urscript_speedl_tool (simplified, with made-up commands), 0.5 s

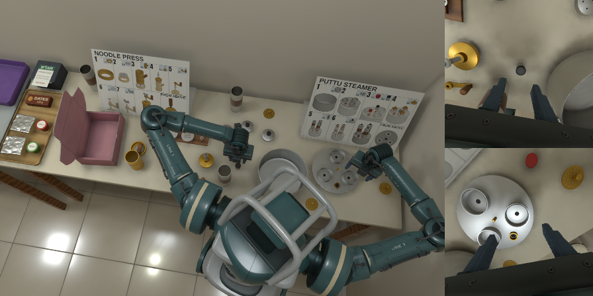R 536 1274 413, 0 100 0, 81 0 -58, 79. L 56 1278 470, 0 100 -1, 98 -1 -20, 44. Base. Camera 1395, 0 93 38, 100 0 0

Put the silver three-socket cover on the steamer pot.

right: speedl(in_tool([0.013, -0.002, 0.062, -0.01, 0.01, 0.06]), a=5)
right: rq_move(72)
left: speedl(in_tool([0.006, 0.002, 0.059, 0.00, -0.01, -0.06]), a=5)
left: rq_move(158)
set_base([0.000, 0.000, 0.000])
